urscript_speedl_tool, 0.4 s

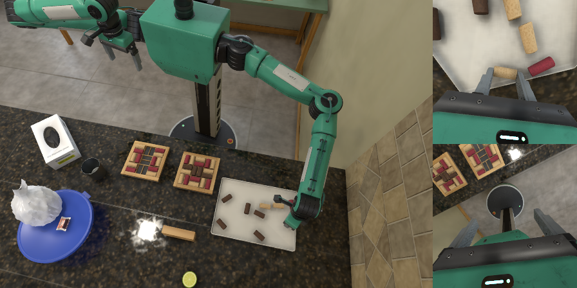R -325 614 693, 0 100 0, -89 0 45, 110. L 308 1018 224, 0 100 -2, 64 1 77, 44. Base. Camera 1049, 0 87 50, 100 0 0

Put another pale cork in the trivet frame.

speedl(in_tool([0.000, 0.000, 0.000, 0.00, 0.00, 0.00]), a=5) # right
rq_move(0) # right
speedl(in_tool([0.047, -0.012, -0.109, 0.00, 0.01, -0.01]), a=5) # left
rq_move(162) # left
set_base([0.000, 0.000, 0.000])
